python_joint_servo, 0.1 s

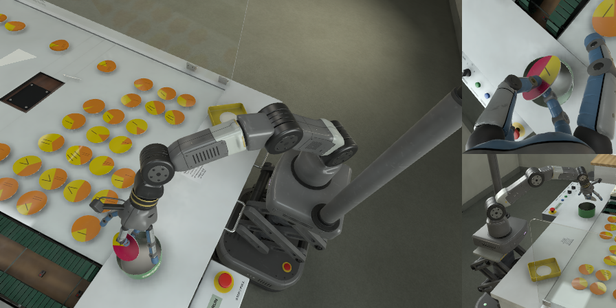R joints -45 53 51 22 52 132, 402 476 133, 8 50 -86, -11 -86 -51, 0, tips 0 -4 121, 75 0 122, 0 6 121, -80 0 121. Torso joints 136. Camera 201 601 803, 10 -58 -81, -91 -39 17
arm.servo_j([-0.782, 0.925, 0.894, 0.384, 0.912, 2.308])
arm.gripper.move(0.000)
arm.move_thumb(0.000, -0.004, 0.121)
arm.move_index(0.075, 0.000, 0.122)
arm.move_middle(0.000, 0.006, 0.121)
arm.move_ring(-0.080, 0.000, 0.121)
torso.move(0.136)

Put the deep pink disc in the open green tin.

arm.servo_j([-0.851, 1.020, 0.680, 0.198, 1.070, 2.617])
arm.move_thumb(0.000, 0.004, 0.116)
arm.move_index(0.076, 0.000, 0.121)
arm.move_middle(0.000, -0.001, 0.118)
arm.move_ring(-0.084, 0.000, 0.118)
